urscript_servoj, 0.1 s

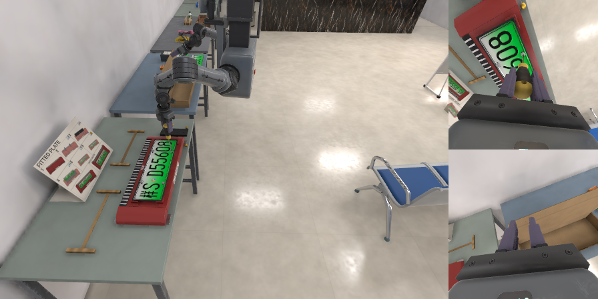R joints 64 73 -42 136 -83 -40 -34, 514 -342 406, 84 -10 -53, -11 -99 0, 26. L joints -28 127 16 132 -56 13 -145, 352 346 247, 0 0 -100, -90 44 0, 31. Torso joints 507. Base. Camera -137 1442 1100, 11 -75 -66, -99 -16 1
servoj([1.1232, 1.2688, -0.7313, 2.3687, -1.4492, -0.7036, -0.5945]) # right
rq_move(185) # right
servoj([-0.4825, 2.2150, 0.2866, 2.3113, -0.9799, 0.2331, -2.5347]) # left
rq_move(171) # left
set_torso([0.507])
set_base([0.000, 0.000, 0.0000])

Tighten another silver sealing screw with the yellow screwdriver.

servoj([-0.5024, 2.2008, 0.3157, 2.3038, -1.0086, 0.2312, -2.0292]) # left
rq_move(196) # left
